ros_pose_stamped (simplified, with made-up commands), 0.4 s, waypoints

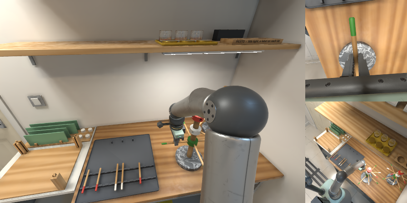R 489 -69 163, 1 -7 -100, 100 -2 1, 9. Base. Head -9 30. Camera 20 137 724, 85 -13 -51, -15 -99 0
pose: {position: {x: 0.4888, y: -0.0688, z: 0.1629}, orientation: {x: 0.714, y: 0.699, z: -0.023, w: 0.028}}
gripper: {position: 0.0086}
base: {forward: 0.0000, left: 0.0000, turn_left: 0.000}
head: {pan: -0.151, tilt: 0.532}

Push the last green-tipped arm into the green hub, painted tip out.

pose: {position: {x: 0.4911, y: -0.0749, z: 0.1619}, orientation: {x: 0.724, y: 0.689, z: -0.031, w: 0.029}}
gripper: {position: 0.0000}
base: {forward: -0.0001, left: -0.0001, turn_left: 0.000}
